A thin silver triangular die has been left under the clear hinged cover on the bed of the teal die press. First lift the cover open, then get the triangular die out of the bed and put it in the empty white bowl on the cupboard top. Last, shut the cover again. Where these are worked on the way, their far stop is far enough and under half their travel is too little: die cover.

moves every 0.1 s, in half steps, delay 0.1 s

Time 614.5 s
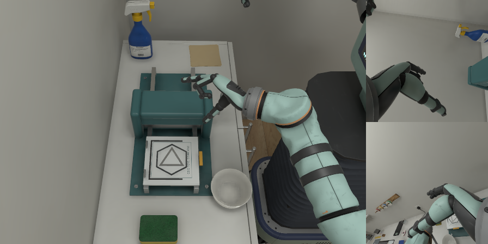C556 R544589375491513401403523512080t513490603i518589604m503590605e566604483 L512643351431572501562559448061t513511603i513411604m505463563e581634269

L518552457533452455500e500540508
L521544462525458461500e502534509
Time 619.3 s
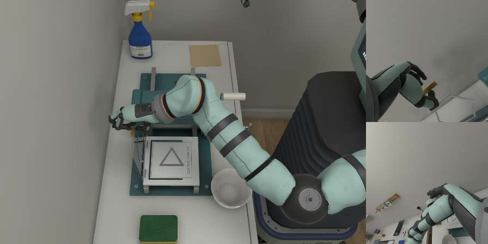C556 R544589375491513401403523512080t513490603i518589604m503590605e566604483 L469663349466594496593534511021t514484590i514438591m505463562e560643303

L484502498500496500500
L494500498
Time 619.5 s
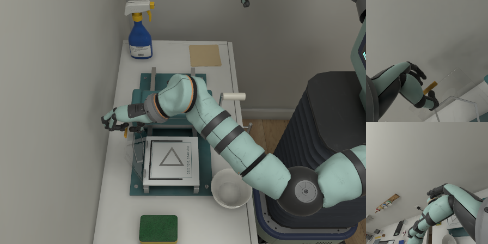C556 R544589375491513401403523512080t513490603i518589604m503590605e566604483 L467664349467594496593534512021t514484591i514437591m505463562e560642305

L500498500
hold
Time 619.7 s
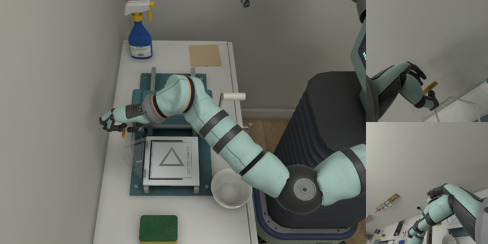C556 R544589375491513401403523512080t513490603i518589604m503590605e566604483 L467664349467594496593534512021t514484591i514437591m505463562e560642305

hold
L506488500
L513480499500498500500t500499500
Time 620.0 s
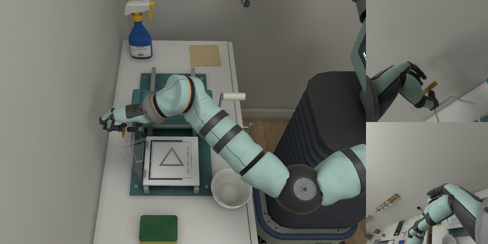C556 R544589375491513401403523512080t513490603i518589604m503590605e566604483 L467663349466594496593534512020t514484591i514437591m505463562e560642305

L532478498501494496500i500501500
L554482498503488490500t500498500i500502500
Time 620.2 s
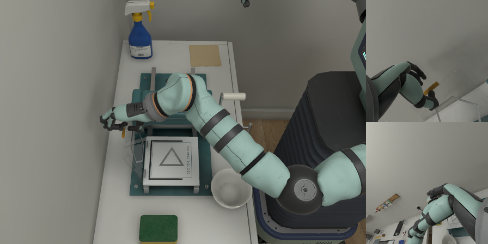C556 R544589375491513401403523512080t513490603i518589604m503590605e566604483 L469661349467594495593533514020t514483591i514437591m505463562e560642304

L573496497507482483500t500497499i500503499e508512486
L582514495508478479500t500498500i500502500e509518488
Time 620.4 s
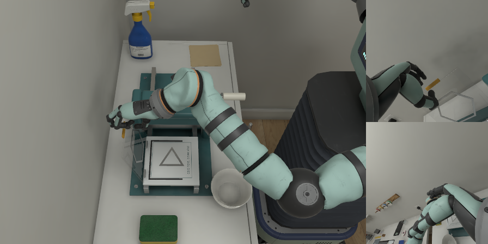C556 R544589375491513401403523512080t513490603i518589604m503590605e566604483 L475660349471596496594529519019t514482591i514439591m505463562e561643302

L566548493506478477500t500498499i500503499
L543578493506478477500t501493498i501507498m500500497
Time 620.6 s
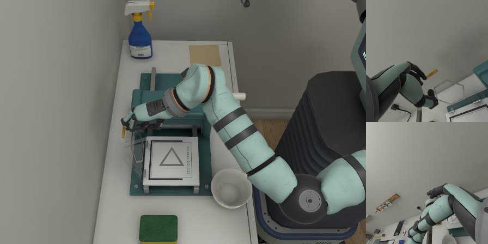C556 R545589375491513401403523512080t513490603i518589604m503590605e566604483 L484663348479598497594521528016t514481590i514440591m505463562e563647301

L527592493506478479500t501500500i500500501m501500500
L519594493505480483500t501496499i501504499m500500499
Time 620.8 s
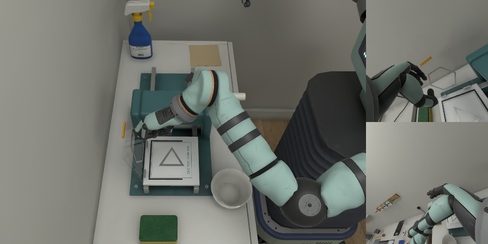C556 R544589375491513401403523512080t513490603i518589604m503590605e566604483 L489676347489599498592511538011t514477589i515444590m505463561e564652302

L516582494504484485500t500502501i500499501m500500502
L514564493504488486500t500499500i500502500m500500501
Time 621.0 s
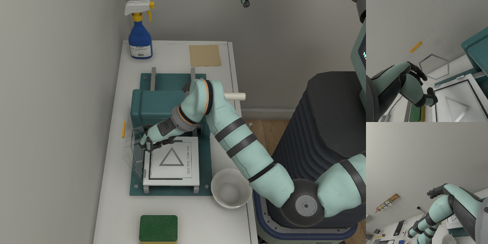C556 R544589375491513401403523512080t513490603i518589604m503590605e566604483 L490684347494600499590506543011t515477589i515444590m505463561e565656304

L510542494502492492500t499502501i499498501
L507526498501494496500t500501501
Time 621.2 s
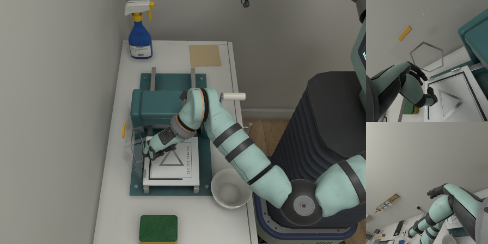C556 R544589375491513401403523512080t513490603i518589604m503590605e566604483 L491691346499600500589501546011t514477590i515444591m505463562e566658304

Le497498503
L502500501
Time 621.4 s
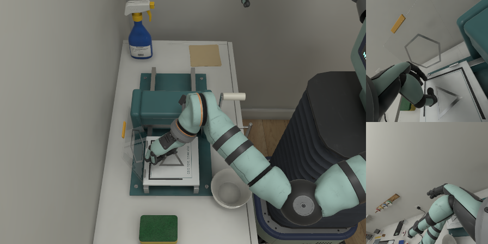C556 R545589375491513401403523512080t513490603i518589604m503590605e566604483 L492693346500600500588500548012t514478590i514443591m505463562e566658305

hold
hold
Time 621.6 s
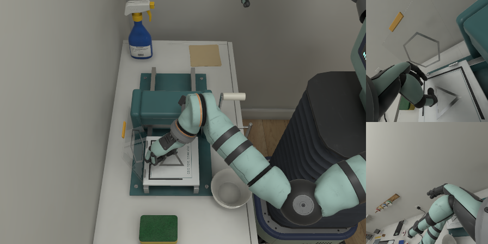C556 R544589375491513401403523512080t513490603i518589604m503590605e566604483 L491693346500600500588500548013t514478591i514443591m505463562e566658305

hold
L502502499t500502500i500498501
L502510499
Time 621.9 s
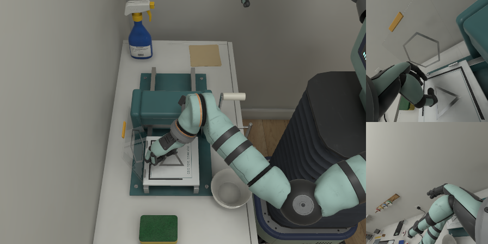C556 R544589375491513401403523512080t513490603i518589604m503590605e566604483 L491694346500600500588500548013t514479591i514442591m505463562e566658305

L502520501500502500500i500499500
L500526500
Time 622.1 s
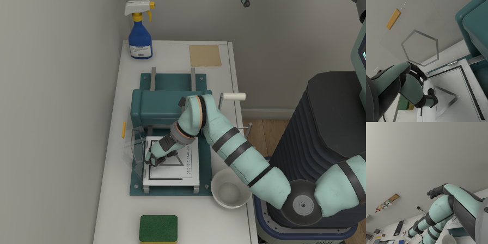C556 R544589375491513401403523512080t513490603i518589604m503590605e566604483 L491696346500600500588500547015t514480591i514441592m505463562e566659305

L501522498
L502514499500500500500
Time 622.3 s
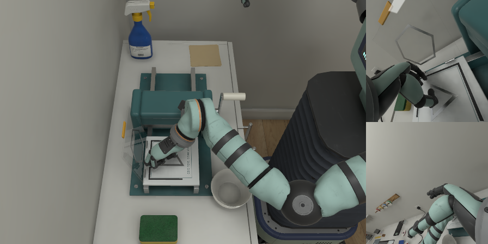C556 R544589375491513401403523512080t513490603i518589604m503590605e566604483 L491699346500600500588500547015t514480591i514441591m505463562e567660305

L504510499
L502508501
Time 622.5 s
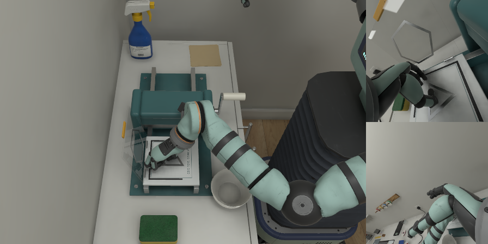C556 R544589375491513401403523512080t513490603i518589604m503590605e566604483 L491701346500600500588500547015t514480591i514441591m505463562e567660305

L502502501
hold
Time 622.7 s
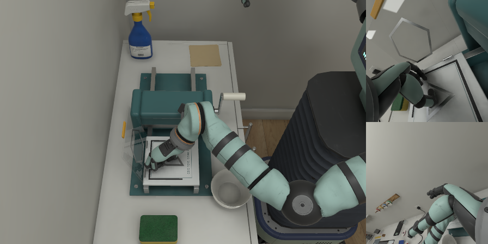C556 R545589375491513401403523512080t513490603i518589604m503590605e566604483 L491701346500600500588500547015t514480591i514441591m505463562e567661305

Lt500497500i500502501
Lt500495500i500504501
Li500505501
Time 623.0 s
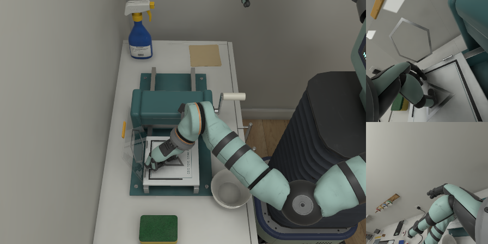C556 R544589375491513401403523512080t513490603i518589604m503590605e566604483 L491701346500600500588500547014t514479591i514442591m505463562e567661305

Li500505500
Lt500498500i500505500
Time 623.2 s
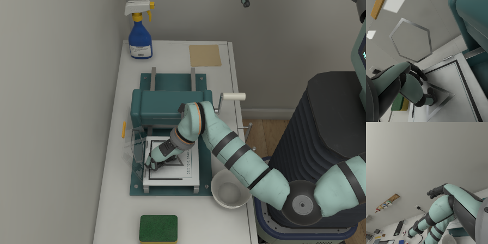C556 R544589375491513401403523512080t513490603i518589604m503590605e566604483 L491701346500600500588500547009t514476591i514445592m505463562e567661305

Li500505500
Lt500498500i500505501
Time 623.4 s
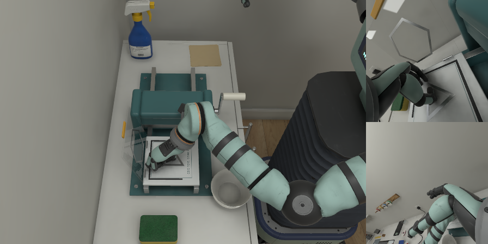C556 R544589375491513401403523512080t513490603i518589604m503590605e566604483 L491701346500600500588500547007t514475591i515448591m505463562e567661305

Lt500497500i500505501
Lt500501500i500501500
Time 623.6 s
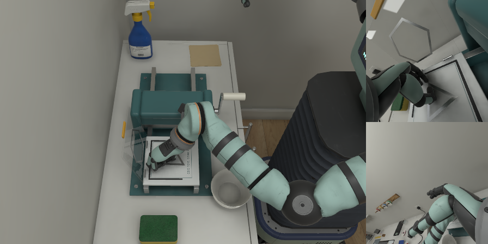C556 R545589375491513401403523512080t513490603i518589604m503590605e566604483 L491701346500600500588500547005t514474591i515450592m505463562e567660305

Lt501498498i501502498m500500499
Lm500500497
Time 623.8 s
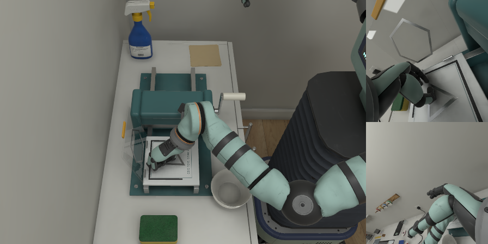C556 R545589375491513401403523512080t513490603i518589604m503590605e566604483 L491701346500600500588500547005t514475591i515450592m505463562e567661305

Lt501496499i501503499
Lt500497499m500500497
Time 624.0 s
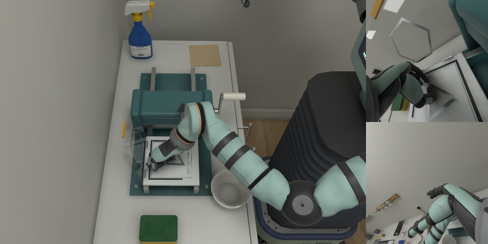C556 R544589375491513401403523512080t513490603i518589604m503590605e566604483 L491701346500600500588500547005t515475590i516450591m506463560e567661305

Li500504499m500500497
hold
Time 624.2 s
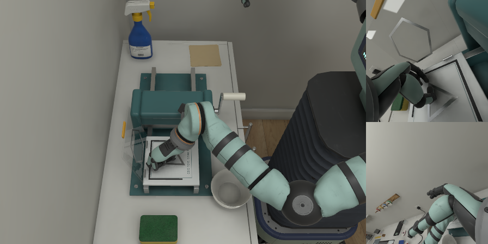C556 R545589375491513401403523512080t513490603i518589604m503590605e566604483 L491701346500600500588500547005t515475591i516450592m506463559e567661305

hold
L502494499
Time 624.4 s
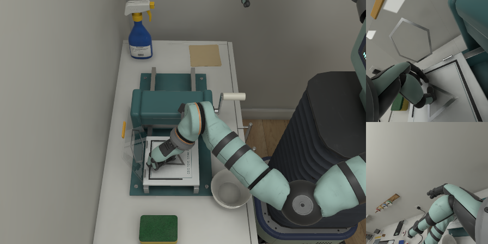C556 R544589375491513401403523512080t513490603i518589604m503590605e566604483 L491701346500600500588500547005t515475591i515450591m506463557e567661305

L502486499
L505472497
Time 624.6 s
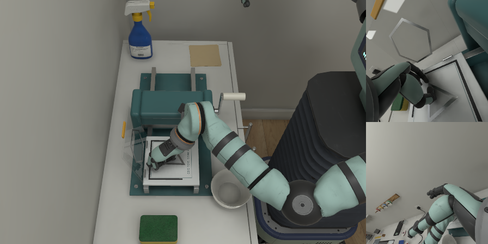C556 R544589375491513401403523512080t513490603i518589604m503590605e566604483 L491701346500600500588500547005t515475591i515451592m506463557e567660305

L512464495
L535470485
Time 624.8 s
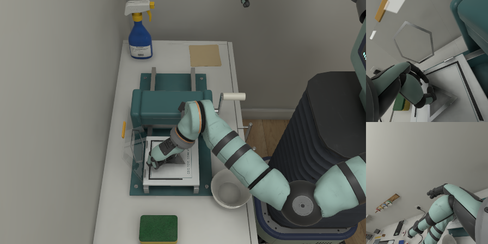C556 R544589375491513401403523512080t513490603i518589604m503590605e566604483 L492696346500600500588500547005t515475591i515451592m506463557e567660304

L561482475e525510455
L577490467e536516443
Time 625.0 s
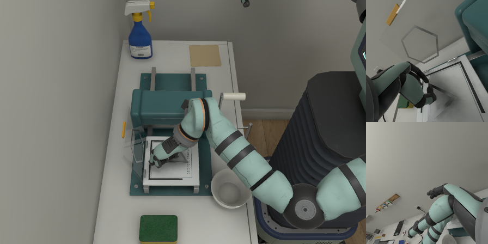C556 R544589375491513401403523512080t513490603i518589604m503590605e566604483 L498695343499600500588500547005t515475591i515451592m506463557e570661299

L585496461e543520441
L588500459e547518442
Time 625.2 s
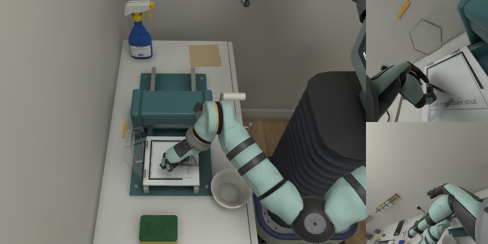C556 R545589375491513401403523512080t513490603i518589604m503590605e566604483 L505694340499600500588501547005t515475591i515451592m506463557e575663291

L587500461
L587500463
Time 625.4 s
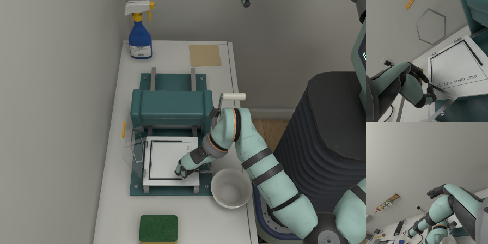C556 R544589375491513401403523512080t513490603i518589604m503590605e566604483 L517694334499600501588501547005t515475591i515451592m506463557e581665285

L582502464
L568508471
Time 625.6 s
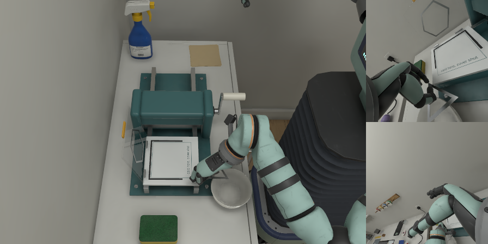C556 R544589375491513401403523512080t513490603i518589604m503590605e566604483 L524695331499600500588501547005t515475591i515451592m506463557e587666279

L549516478
L528518489
